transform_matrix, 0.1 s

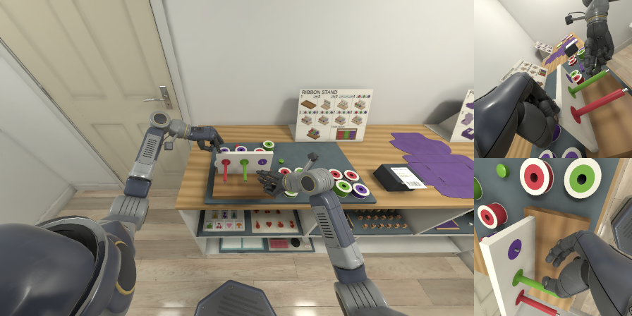R 519 25 128, 37 91 -21, 14 -28 -95, 23, tips 14 28 125, 24 65 126, 6 66 125, -10 41 64, -22 40 57. L 557 214 185, 16 -41 -90, -30 85 -44, 0, tips 21 -44 80, 17 -51 125, 6 -44 74, -10 -40 66, -22 -39 60. Base. Head 14 45. Camera 108 20 629, 68 17 -71, 25 -97 0
right matrix: 0.920 0.136 0.367 0.519 -0.320 -0.280 0.905 0.025 0.226 -0.950 -0.214 0.128; gripper: 0.023; thumb: 0.014 0.028 0.125; index: 0.024 0.065 0.126; middle: 0.006 0.066 0.125; ring: -0.010 0.041 0.064; little: -0.022 0.040 0.057
left matrix: -0.940 -0.302 0.158 0.557 -0.340 0.845 -0.412 0.214 -0.009 -0.441 -0.897 0.185; gripper: 0.000; thumb: 0.021 -0.044 0.080; index: 0.017 -0.051 0.125; middle: 0.006 -0.044 0.074; ring: -0.010 -0.040 0.066; little: -0.022 -0.039 0.060
base: 0.000 0.000 0.000
head: 0.249 0.789

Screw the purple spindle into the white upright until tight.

right matrix: 0.933 0.241 0.267 0.534 -0.182 -0.323 0.929 -0.008 0.310 -0.915 -0.257 0.121; gripper: 0.022; index: 0.023 0.065 0.126; middle: 0.006 0.065 0.125; ring: -0.010 0.041 0.065; little: -0.022 0.040 0.058
left matrix: -0.941 -0.307 0.143 0.558 -0.338 0.853 -0.397 0.213 0.000 -0.422 -0.906 0.170; thumb: 0.021 -0.044 0.081; index: 0.017 -0.050 0.124; middle: 0.006 -0.043 0.074
